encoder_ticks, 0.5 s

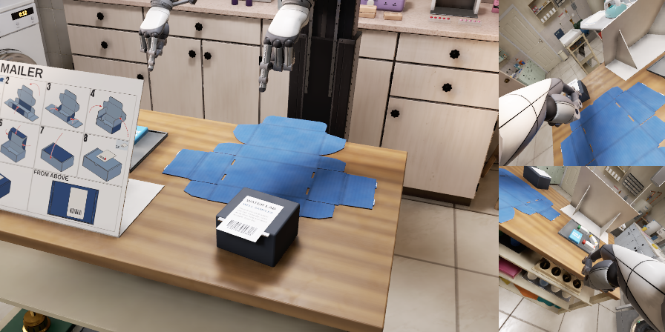R joints 49 99 -106 140 -9 -45 108, 403 -380 916, 0 0 -100, 100 0 0, 0, tips 28 88 99, 25 116 133, 5 43 70, -10 43 72. L joints 75 46 -80 113 43 -78 90, 667 75 1024, 0 0 -100, -100 0 0, 0, tips 28 -88 99, 25 -117 133, 5 -43 70, -11 -43 71. Torso joints 783. Base. Camera 1647 395 1410, -80 -31 -51, -37 93 1
2602,3175,839,3641,1951,1541,3271,0,28,88,99,25,116,133,5,43,70,-10,43,72,2896,2568,1140,3332,2539,1162,3067,0,28,-88,99,25,-117,133,5,-43,70,-11,-43,71,783,0,0,2048

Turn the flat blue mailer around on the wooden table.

2602,3175,838,3643,1950,1538,3271,0,28,91,94,25,116,134,6,43,70,-11,43,72,2896,2570,1141,3333,2539,1162,3067,0,29,-90,94,25,-115,134,5,-44,69,-11,-43,71,783,22,-68,2094
